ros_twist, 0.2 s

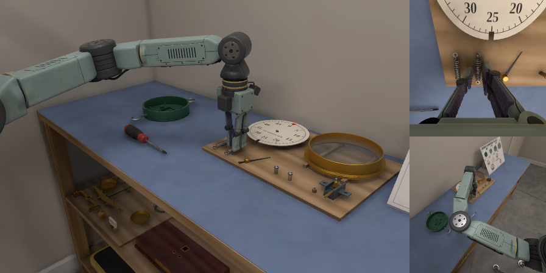R 780 -169 39, 1 -1 -100, 2 -100 1, 19. Base. Camera 201 -767 444, 56 71 -42, 77 -63 -3

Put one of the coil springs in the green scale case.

twist: {linear: {x: -0.002, y: -0.002, z: -0.035}, angular: {x: 0.04, y: 0.01, z: 0.00}}
gripper: {position: 0.006}
cmd_vel: {linear: {x: 0.000, y: 0.000}, angular: {z: 0.00}}
